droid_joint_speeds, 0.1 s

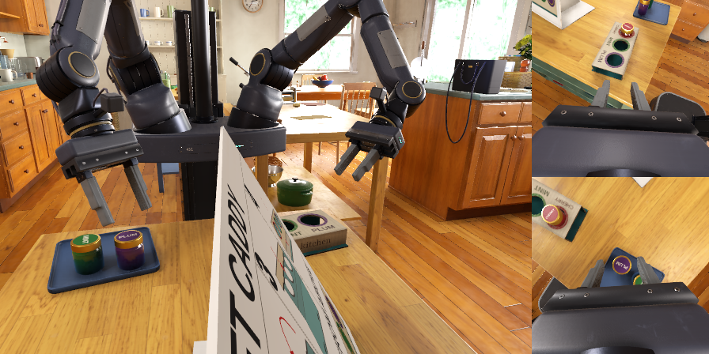R joints -8 48 -29 84 41 35 99, 615 -231 901, 36 29 -89, 63 -78 0, 60. L joints 19 46 -5 89 49 53 52, 552 203 905, 26 -75 -61, -94 -33 1, 37. Torso joints 538. Camera 1178 -190 1131, -90 30 -32, 32 95 1

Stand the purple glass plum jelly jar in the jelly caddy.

[0.00, 0.00, 0.00, 0.00, 0.00, 0.00, 0.00, 0.45, 0.00, 0.00, 0.00, 0.00, 0.00, 0.00, 0.00, 0.66, 0.000]
